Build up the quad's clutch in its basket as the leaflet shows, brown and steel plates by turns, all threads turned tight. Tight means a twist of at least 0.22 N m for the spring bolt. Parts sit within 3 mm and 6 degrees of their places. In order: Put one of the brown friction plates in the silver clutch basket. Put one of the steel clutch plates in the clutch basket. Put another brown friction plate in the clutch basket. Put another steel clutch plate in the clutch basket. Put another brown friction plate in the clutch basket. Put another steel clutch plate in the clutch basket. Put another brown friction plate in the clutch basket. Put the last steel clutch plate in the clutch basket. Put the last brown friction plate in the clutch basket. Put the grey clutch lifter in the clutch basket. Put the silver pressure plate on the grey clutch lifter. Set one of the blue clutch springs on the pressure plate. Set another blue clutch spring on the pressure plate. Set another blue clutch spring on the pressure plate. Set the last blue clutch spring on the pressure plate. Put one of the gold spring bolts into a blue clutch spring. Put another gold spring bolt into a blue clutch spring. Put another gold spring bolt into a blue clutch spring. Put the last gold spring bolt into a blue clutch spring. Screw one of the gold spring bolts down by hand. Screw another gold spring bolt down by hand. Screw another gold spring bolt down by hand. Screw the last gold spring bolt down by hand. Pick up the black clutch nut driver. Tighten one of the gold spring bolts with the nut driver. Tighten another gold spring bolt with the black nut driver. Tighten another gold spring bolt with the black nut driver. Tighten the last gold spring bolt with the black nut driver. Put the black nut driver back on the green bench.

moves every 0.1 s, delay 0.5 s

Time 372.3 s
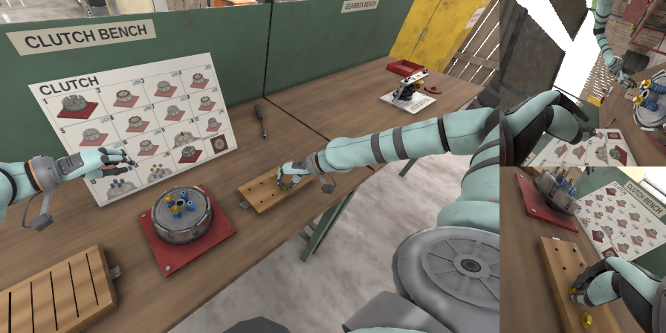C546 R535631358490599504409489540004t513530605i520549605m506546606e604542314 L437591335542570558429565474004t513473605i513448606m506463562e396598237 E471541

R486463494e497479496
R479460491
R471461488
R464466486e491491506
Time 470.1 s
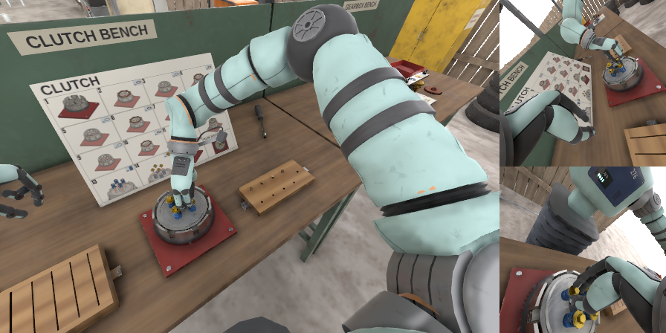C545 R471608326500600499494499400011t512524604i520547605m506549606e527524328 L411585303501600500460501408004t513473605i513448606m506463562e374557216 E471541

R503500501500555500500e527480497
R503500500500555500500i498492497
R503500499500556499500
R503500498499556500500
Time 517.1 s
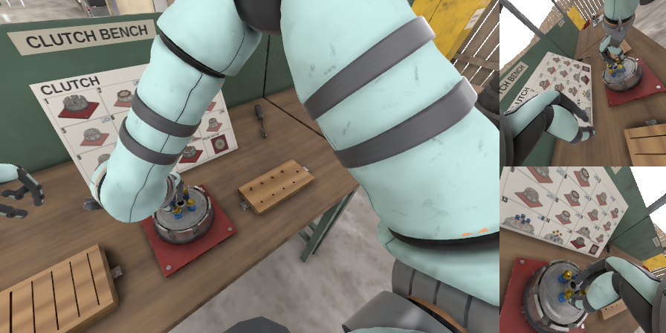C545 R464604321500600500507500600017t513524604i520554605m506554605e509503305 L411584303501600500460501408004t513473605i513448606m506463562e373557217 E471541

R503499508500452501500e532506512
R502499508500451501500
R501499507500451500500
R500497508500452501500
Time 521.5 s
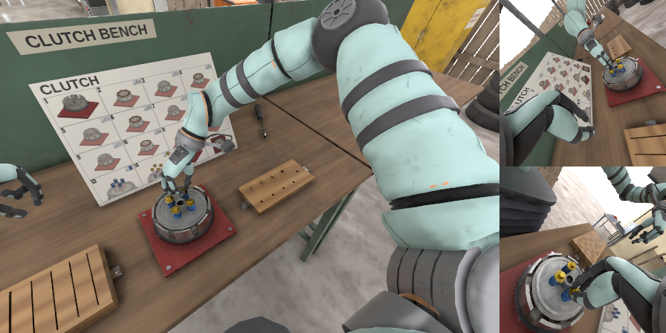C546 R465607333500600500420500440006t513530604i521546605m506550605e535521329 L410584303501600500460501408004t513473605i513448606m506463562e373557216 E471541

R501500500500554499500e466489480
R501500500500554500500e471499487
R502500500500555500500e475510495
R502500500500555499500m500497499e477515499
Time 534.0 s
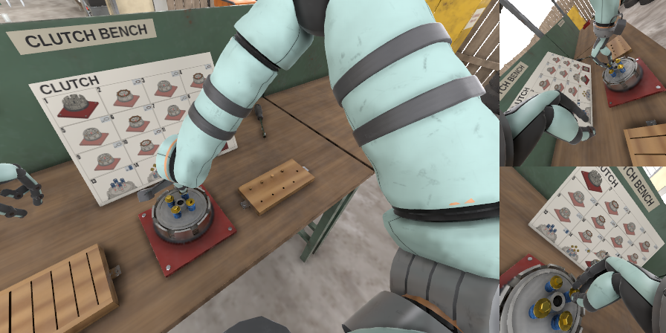C546 R465608334499600500467499594005t512528604i520545605m504548606e521507317 L410584303501600500460501408004t513473605i513448606m506463562e373557216 E471541

Ri500504500m500502500
R503499499500498500500t500499500m499503500
R502499499500487500500t500501500i499504500
R502499500500473500500t500501500m500501500
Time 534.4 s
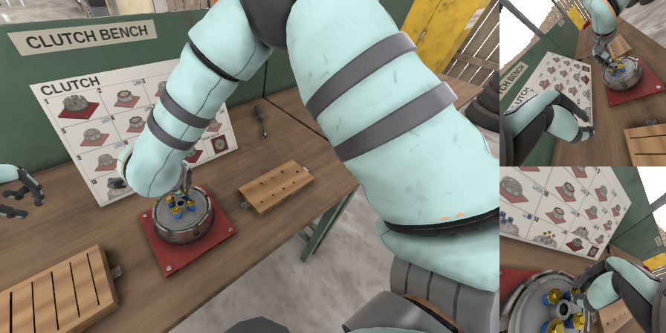C545 R465608334500600500514500599008t512527604i520546605m504551606e512508312 L411585303501600500460501408004t513473605i513448606m506463562e374557216 E471541

R502499499499460500500e541511531
R502499499499451500500i500499500
R503499501500447501500i501501500m500501500
R502498500500445501500
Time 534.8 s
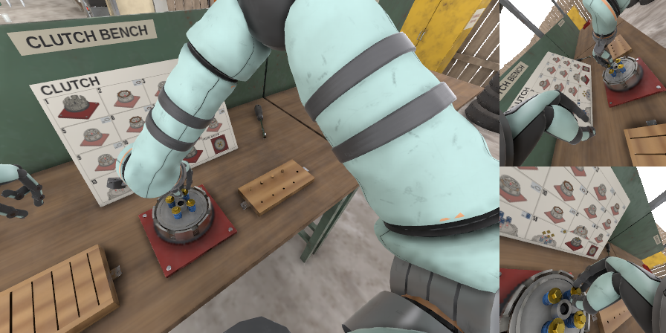C545 R465608334500600500513500599013t512525604i520549605m504553606e512508312 L411585303501600500460501408004t513473605i513448606m506463562e373557216 E471541

R502498499500445500500
R501499499500445500500e504489495
R499499499500446501500
R499497500500446502500e462484481
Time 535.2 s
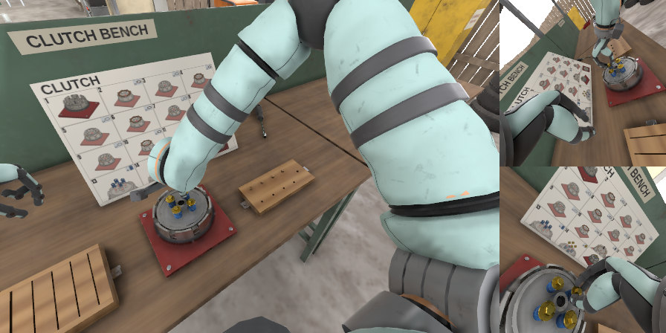C546 R465608333501600500458501591014t512526604i519551605m504554606e527511323 L411584303501600500460501408004t513473605i513448606m506463562e374557216 E471541

R500497500499446501500e470503493
R502499499499446499500t501501501i500498501m502496500e483521507
R502499500500446499500t501498501i500496501m502495500e493533516
R503499501500446499500i500495500m502494499e494539517
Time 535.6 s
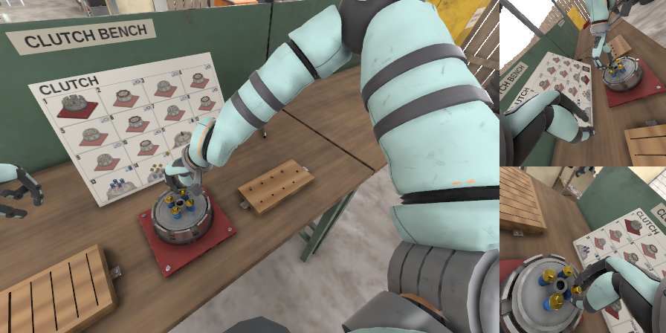C546 R465609333501600500404501529015t512526604i520553605m503555606e539512326 L410584303501600500460501408004t513473605i513448606m506463562e373557216 E471541

R502499501500446500500i500493499m500494499e489542514
R501499501500449500500t500501500m500499500
R501500500501458499500t500508498i499496499m500496498
R500500499500472500500t501509497m500494497
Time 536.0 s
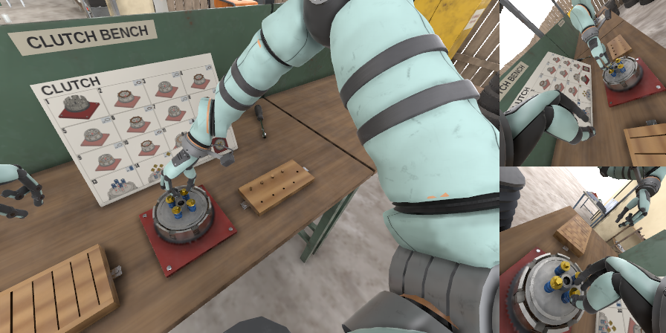C545 R465608333499600500414499448015t512525604i520552605m504554606e529512323 L411585303501600500460501408004t513473605i513448606m506463562e374557217 E471541

R501500500500498500500t500506499m500496498
R501500501501522500500t500505499m500496498
R501500501501540501500t501506499i499497499m499495498
R501500500500551501500t501507498i499496498
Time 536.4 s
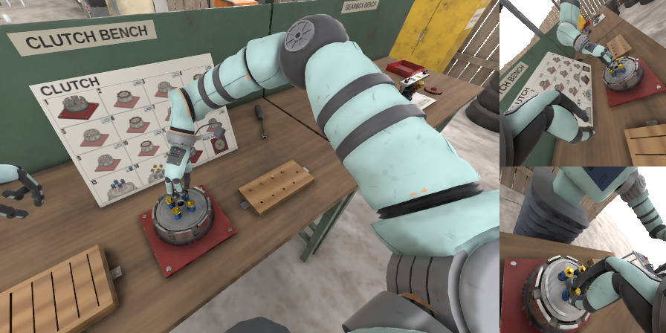C545 R465608333500600500479500402013t513524605i521547606m505551606e523527328 L410585303501600500460501408004t513473605i513448606m506463562e373557216 E471541

R501500500500555500500t501508497m499493497
R501500501500556500500t501509497i499495498
R501500500500556501500t502510497
R501499500500556501500t502511496i498493497m500492496
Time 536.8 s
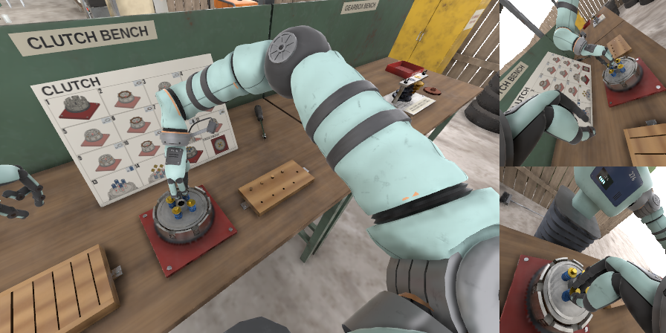C545 R466608334501600500488500401008t513528604i520546605m506551606e521529328 L411585303501600500460501408004t513473605i513448606m506463562e374557217 E471541

R501499500499556501500t502513496i498492497m500491496
R500499499499556500500
R501499499500556500500t502515495i498491497m500490496e471479478
R501499500501555500500t503516494m500490495e469486479
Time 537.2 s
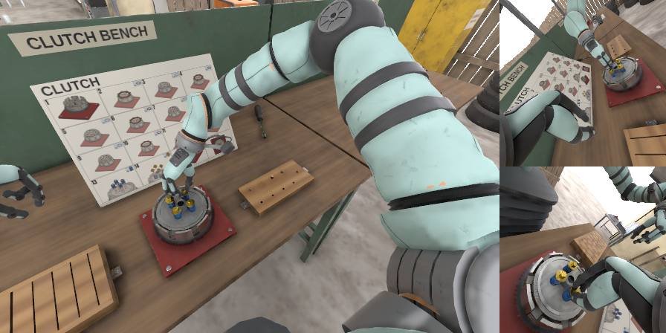C545 R465608334501600500421501439007t512529603i520547605m505550606e536520330 L410585303501600500460501408004t513473605i513448606m506463562e373557216 E471541

R501499500500555500500e471496485
R502499500500556500500e476506494
R502499500500556500500t504517494m499489495e477514499
R502499499500553499500t502512496i498494498m499492496e471511492
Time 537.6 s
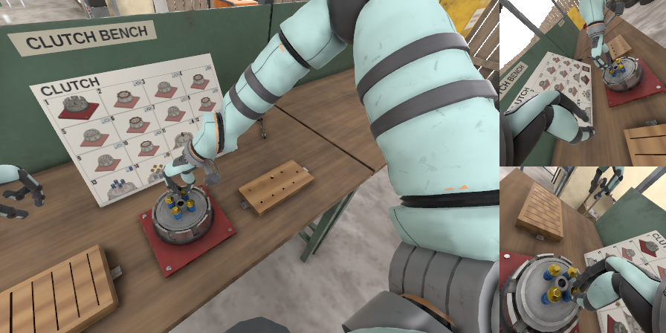C545 R465608333500600499402500518006t512529604i520546605m505550606e534508323 L410585303501600500460501408004t513473605i513448606m506463562e373557216 E471541

R502499498500544499500t501503499i499498499m500498499
R501499498500529500500t500499500i500501500m500501500
R502499498500504500500t500498500i500501500m500502500
R502500498500479500500t500498500i500502500m500502500
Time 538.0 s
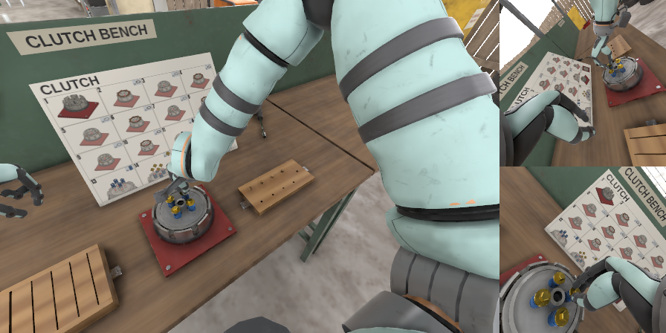C545 R465608334499600500448499585006t512529604i521545605m506550606e523505317 L410584303501600500460501408004t513473605i513448606m506463562e373557217 E471541

R502500499500461500500t500497500i500503500m500502500e540512532
R502500500499451500500i500504500m500503500
R503500501499447501500t500499500m501503500
R503499500500446501500t500501500i500503500
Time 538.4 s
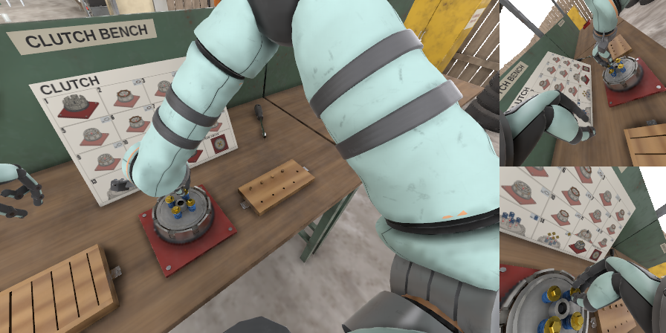C546 R465608334500600500508500600007t512528604i520546605m505550606e513508312 L411584303501600500460501408004t513473605i513448606m506463562e374557216 E471541

R502498499500445501500m500501500e530503508
R501499499500445500500t500501500
R500498499500446501500m500499500
R499497500500446502500i500498500e467488485
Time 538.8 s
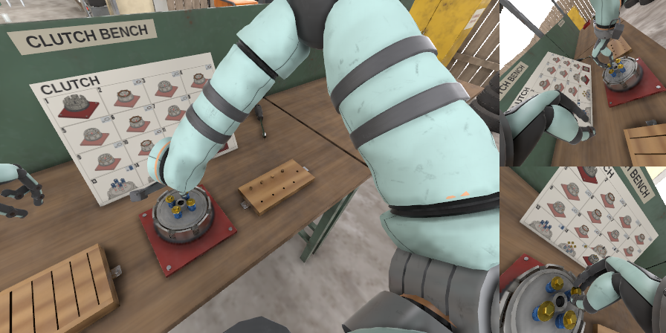C546 R465608333501600500457501590013t512525604i520549605m505553606e527511322 L411584303501600500460501408004t513473605i513448606m506463562e373557216 E471541

R500497500500446501500e476506497
R502499499500446499500t501499501i500497500m499495499e489523510
R503500500500446499500i499495500m499493499e494535517
R503499501500446499500i499495500m500493499e491541517
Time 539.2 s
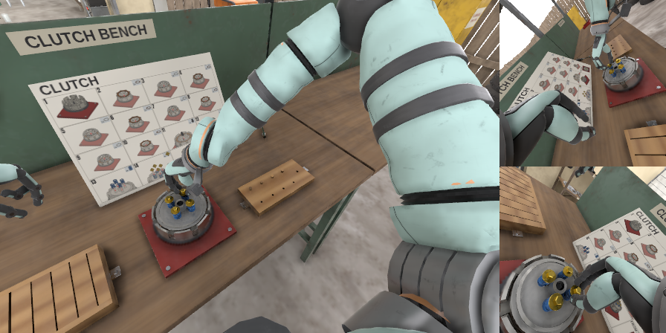C546 R465609333501600500404501529015t512526604i521552605m506555606e539512326 L410584303501600500460501408004t513473605i513448606m506463562e373557216 E471541

R502499501500446499500i500495500m500494500e482539510
R501499501500449499500t500506499i499498499m500497499
R501500500500458500500t501510497i499496498m500494497
R501501500500472500500t501511497i499495498
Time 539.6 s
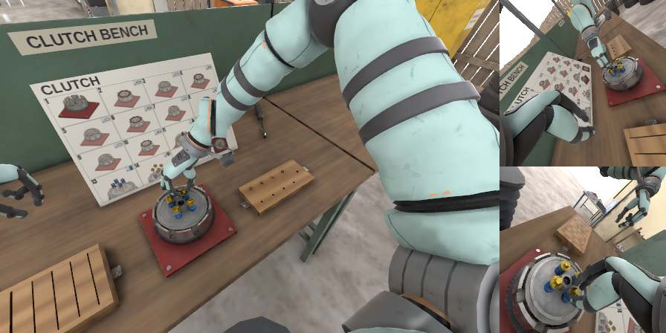C545 R465608333499600500414499448015t512525604i521550605m506553606e530513325 L411585303501600500460501408004t513473605i513448606m506463562e373557216 E471541

R502500500501498500500t501509498m500494497
R502500500501522500500i499494498m499493496
R502500501500540501500t501510497m499492496
R502500501500551501500t502511497i498494498m499491496
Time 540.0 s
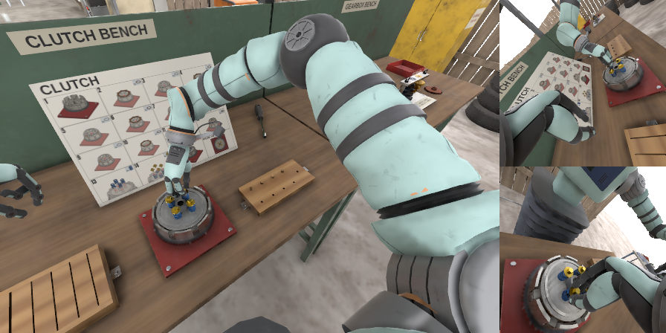C546 R466608333500600500479500402011t513525605i520547606m505550607e523527328 L411584303501600500460501408004t513473605i513448606m506463562e373557216 E471541

R501500500500555500500t503512496e533477501
R501500500500556500500i498493497m499490495
R501500500500556500500t503514495i498492497
R501500500500556501500t503516494i498491496m500489494
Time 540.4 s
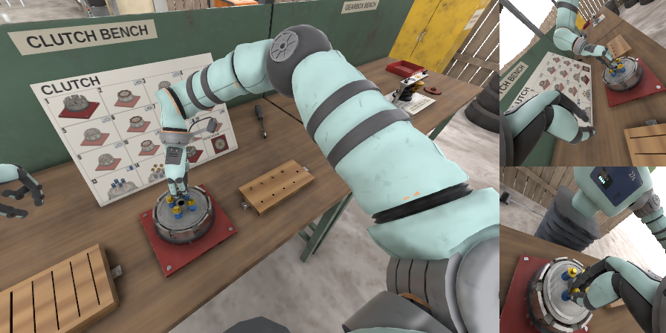C545 R466608333501600500487500401006t512529604i520546605m506550606e522529328 L411585303501600500460501408004t513473605i513448606m506463562e374557217 E471541

R501500500499556501500
R502500499499556500500t503518493i497490496m500488494
R502499499500555500500
R501499499500555500500e470487481
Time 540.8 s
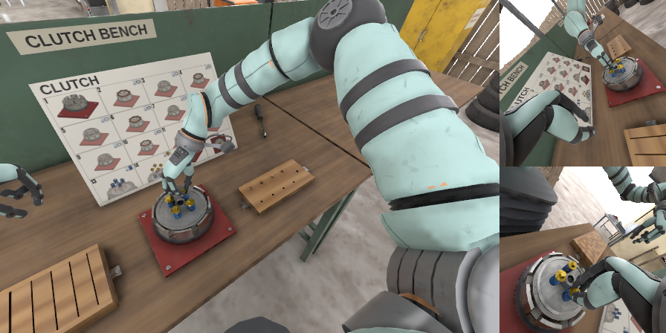C546 R465608333500600500420501439006t512529604i520546605m505549606e535519329 L410584303501600500460501408004t513473605i513448606m506463562e373557216 E471541

R501499499500556500500e473497488
R502499499500556500500e476507495
R502500499500556499500e476514499
R502500498499553499500t503513495i499493497m498492496e471512493
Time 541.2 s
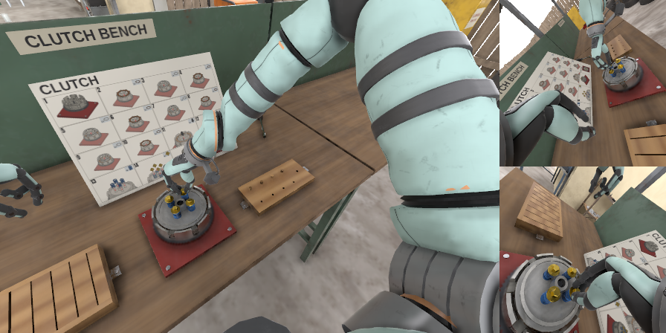C546 R465608333500600500402500519005t512530604i521546605m506550606e534508322 L410584303501600500460501408004t513473605i513448606m506463562e373557216 E471541

R502500498499544500500t501504499i500498499m499498499
R502500497500532500500t500499500i500501500m500501500
R502500497500517500500t500499500i500502500m501502500
R502500498500506500500t500497500i500502500m501502500
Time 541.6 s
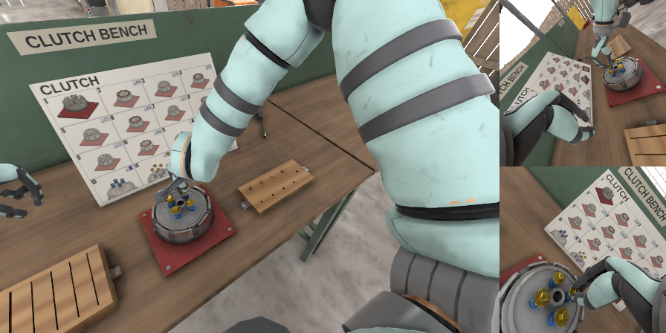C546 R465608334499600500448499585006t512529604i519546605m507549606e523506317 L410584303501600500460501408004t513473605i513448606m506463562e373557216 E471541

Rt500497500i500502500m500502500
Rt501495500i500507500m500505499
R502500499500499500500t501498500i500508500m499504499
R502499500500488500500i500508500m499503499
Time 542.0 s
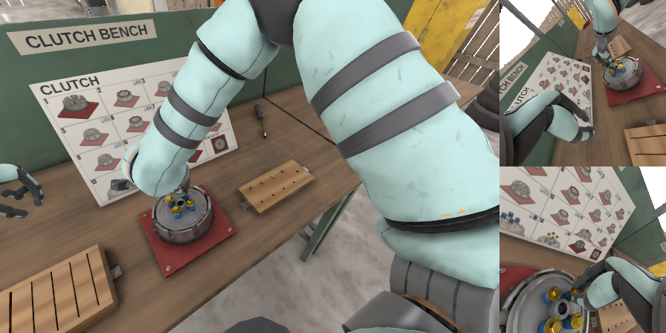C546 R465608334500600500510500599007t511528604i520546605m506550606e513508312 L411585303501600500460501408004t513473605i513448606m506463562e373557216 E471541

R502498500500475500500i500503500m499500500
R503499499500461500500i500499500m499499500e538510529
R503499499500451500500t501500500m500498500e553518537
R503498501500447501500
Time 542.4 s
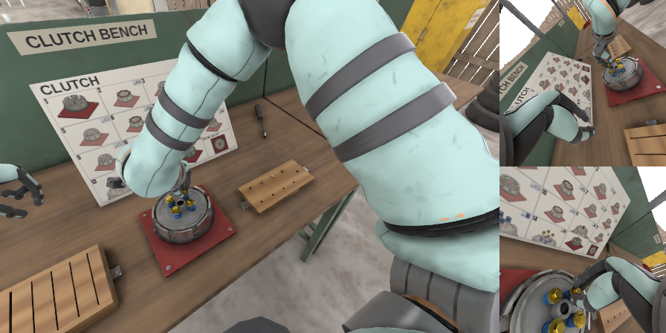C546 R465608333500600500515500599013t511525604i520549605m507553606e511508312 L410584303501600500460501408004t513473605i513448606m506463562e373557216 E471541

R502498501500446501500
R502499499500446500500e532504509
R501500499499446500500
R499499499499445501500
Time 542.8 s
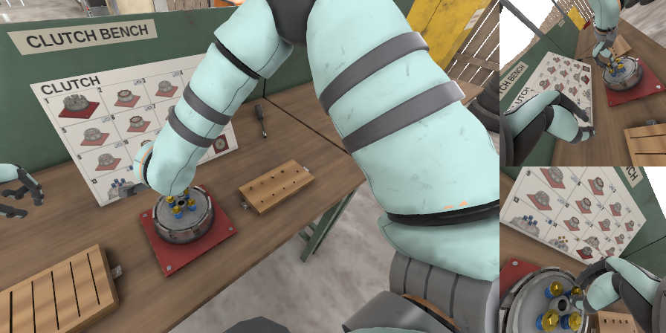C545 R465608333500600500478500598019t512524604i520555605m505556605e521510319 L411584303501600501460501408004t513473605i513448606m506463562e374557217 E471541

R498497500500446502500e461482480
R499496500500446501500e469500491
R502498498499446499500t500504499i500498499m500497499e483519506
R503500499499446499500t500507498i500497499m499496498e494531515
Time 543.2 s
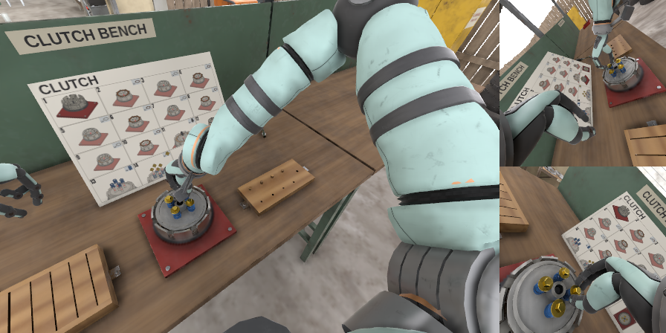C546 R465608333501600500414500550017t513524604i520554605m506554605e540514327 L410584303501600500460501408004t513473605i513448606m506463562e373557216 E471541

R503500500500446500500t500508498i500497499e494538517
R502499500500446500500t500507498i500497499m500497499e488542514
R501499500500448499500t500506499e478537507
R501499500500457499500t500506499i499498500m500496499
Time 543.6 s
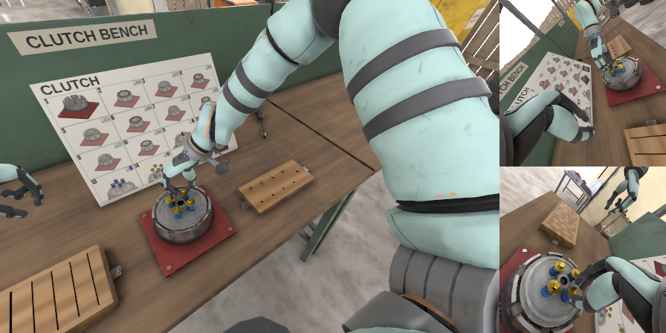C545 R465608334499600501405499469017t513524604i520554605m506554605e530509322 L411584303501600500460501408004t513473605i513448606m506463562e373557216 E471541

R500499499500470500500t500506498i499498500
R500499498500495500500t500508498i499497500m500493498
R501499498500520500500t500509497i499495499m500492497
R502499499500539501500t500510496
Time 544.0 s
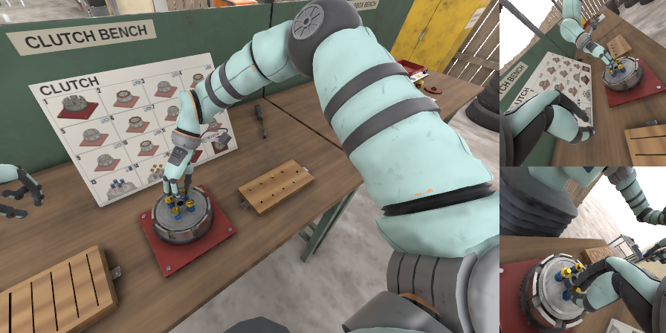C546 R465608333499600500460500408010t514529603i520551604m505552604e526524328 L410584303500600500460501408004t513473605i513448606m506463562e373557216 E471541

R501499499500550501500t501512495i499495498m499491496
R501499499500555500500t501513495i499494498
R501499499500556500500t501514495e526477498
R500499499500556501500
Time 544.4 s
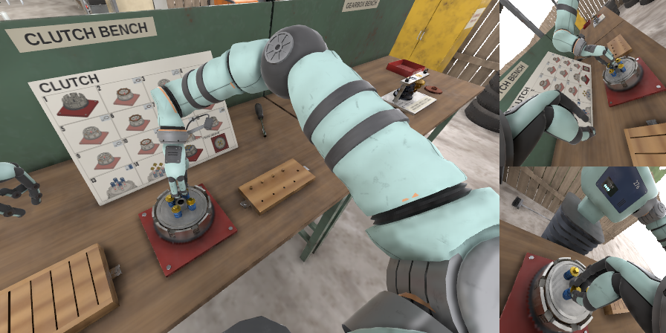C546 R466607333501600500500500400007t514531603i519550604m505552605e520529327 L411584303501600501460501408004t513473605i513448606m506463562e374556216 E471541

R500499499500555501500
R500499499499555500500
R500499499499555500500
R500499499500556500500
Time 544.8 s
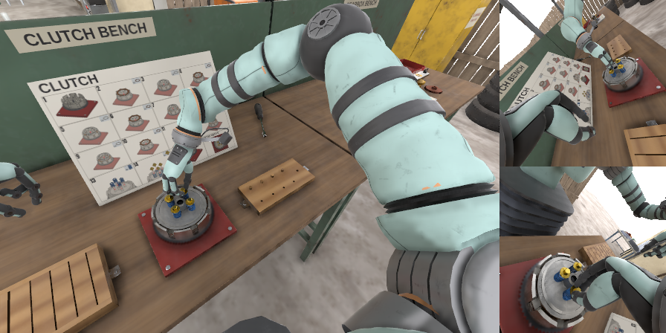C546 R465608333500600501436501423007t514531603i519549604m505552605e533522330 L411584303501600500460501408004t513473605i513448606m506463562e373556216 E471541

R500499499500556500500e469485480
R500499499500555500500e473496487
R501499500500555500500e477506494
R501500500500556500500t502516494i500495499m500493498e477514499
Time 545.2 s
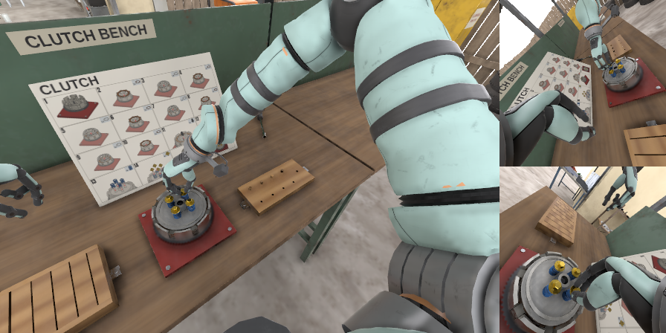C546 R465608333500600500400500495007t514530603i519549604m504551605e536511325 L410584303501600500460501408004t513473605i513448606m506463562e373557216 E471541

R501500500500554499500t502512496i500496499m500498500e472512494
R501500500500545499500t501504499i500499500m500499500
R502500499500531500500t500499500i499501500m500501500
R502500499500506500500t501499500i500503500m500502500
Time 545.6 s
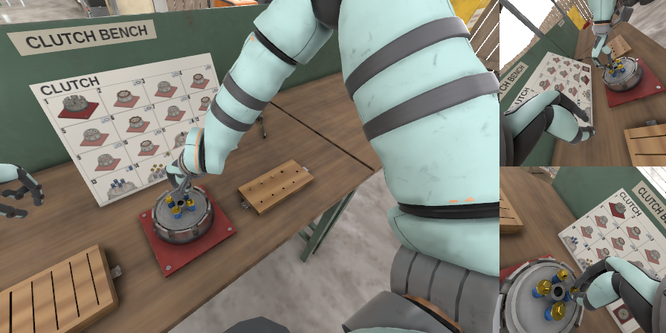C545 R465608334500600500430500571005t513530604i519547604m504548604e525505318 L410584303501600500460501408004t513473605i513448606m506463562e373557217 E471541

R502500499500481500500t501498500i500503500m500503500
R503500499500462500500e537511529
R503500499500451500500
R502500500499447500500i500502501
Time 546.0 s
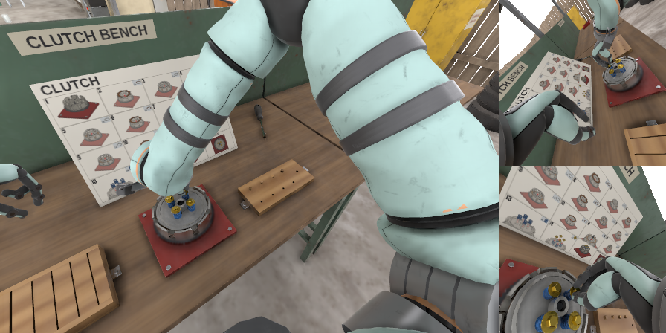C545 R465608334500600500499500600003t512530604i519546604m504545603e514508314 L410585304501600500460501408004t513473605i513448606m506463562e373557217 E471541

R502499499499446500500i500501500
R502499499500445501500i499500500e535506511
R502499499500445501500i500499500
R500499499500446501500i500499500m500501500
